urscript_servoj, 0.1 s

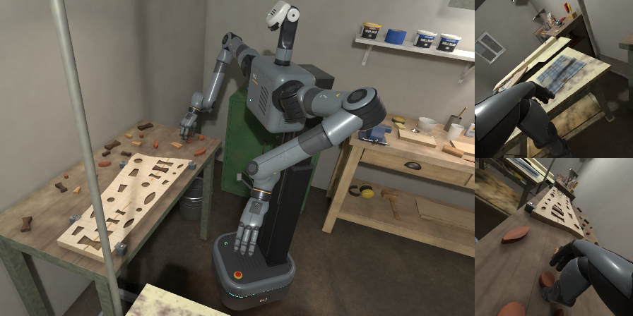R joints 8 103 -74 117 52 10 8, 333 -408 879, 0 0 -100, 77 64 0, 44, tips 17 17 123, 26 77 124, 6 77 124, -13 40 66. L joints 61 119 -103 134 -147 52 -67, 322 456 984, 0 0 -100, -60 -80 0, 96, tips 17 13 122, 29 -106 123, 6 -107 125, -18 -107 121. Torso joints 796. Base. Camera 645 1065 1725, -33 -77 -54, -94 33 11
servoj([0.1474, 1.7943, -1.2888, 2.0492, 0.9036, 0.1770, 0.1434]) # right
rq_move(139) # right
set_thumb([0.017, 0.017, 0.123]) # right
set_index([0.026, 0.077, 0.124]) # right
set_middle([0.006, 0.077, 0.124]) # right
set_ring([-0.013, 0.040, 0.066]) # right
servoj([1.0717, 2.0854, -1.7921, 2.3326, -2.5653, 0.9150, -1.1715]) # left
rq_move(0) # left
set_thumb([0.017, 0.013, 0.122]) # left
set_index([0.029, -0.106, 0.123]) # left
set_middle([0.006, -0.107, 0.125]) # left
set_ring([-0.018, -0.107, 0.121]) # left
set_torso([0.796])
set_base([0.000, 0.000, 0.0000])

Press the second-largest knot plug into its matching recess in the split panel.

servoj([0.1399, 1.7526, -1.2864, 2.0134, 0.9072, 0.1737, 0.1267]) # right
rq_move(182) # right
set_thumb([0.017, 0.027, 0.123]) # right
set_index([0.025, 0.067, 0.124]) # right
set_middle([0.006, 0.067, 0.124]) # right
set_base([0.000, 0.000, -0.0001])
